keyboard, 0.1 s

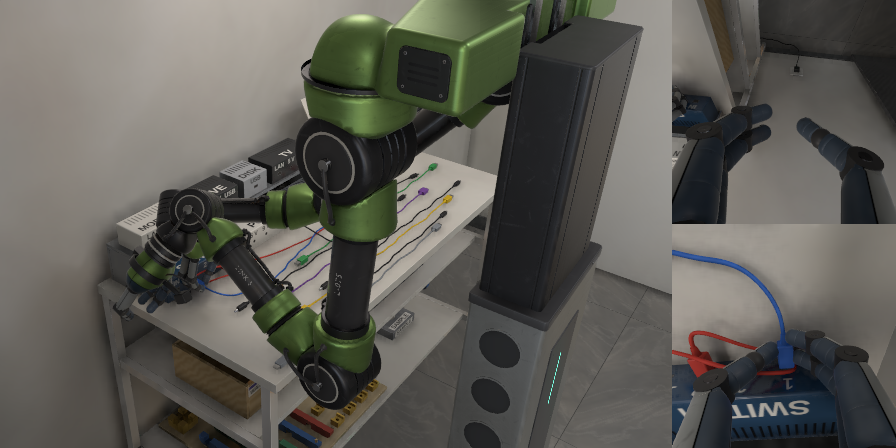R -278 951 1315, -7 100 5, -59 0 -81, 8, tips 0 -13 145, 12 10 146, -12 14 147. L -329 793 1011, -35 90 25, -58 0 -82, 24, tips 0 21 145, 12 -20 147, -12 -20 147. Base. Camera 1764, 2 51 86, 100 -3 0

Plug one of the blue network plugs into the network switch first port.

R> x8 index 0 -1 -1 middle 0 -1 -1
